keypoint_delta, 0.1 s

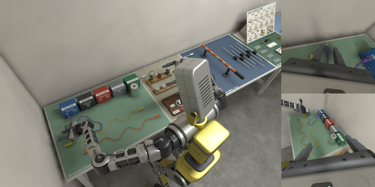R 168 853 814, -88 47 4, -14 -35 92, 110. L -484 1100 517, -85 52 -3, -4 0 100, 34. Base. Camera 1156, 1 79 61, 100 -1 0

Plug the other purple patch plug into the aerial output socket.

R500500500 L497502500500501500500501500 B500500500
